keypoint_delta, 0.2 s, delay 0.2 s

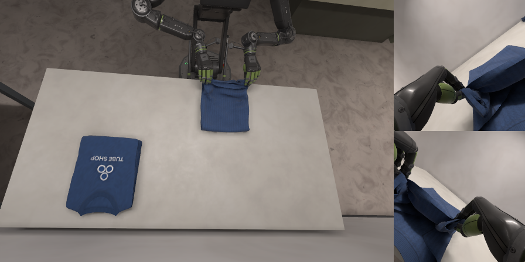R 146 846 561, 15 82 -55, 21 -57 -80, 1, tips 15 36 125, 20 52 126, 4 52 128, -13 47 122, -27 49 110. L 356 844 562, 7 83 -56, -7 56 83, 1, tips 15 -38 126, 21 -54 127, 4 -54 127, -13 -47 122, -27 -49 110. Base. Camera 1740, 9 95 31, 100 -10 0

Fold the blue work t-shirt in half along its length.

R499506517501494491499499499t502523492i499485495m500489494r500500500l500500500 L499507518501494490501498498t502475490i499516494m500509496r500499500l500500500 B500500500
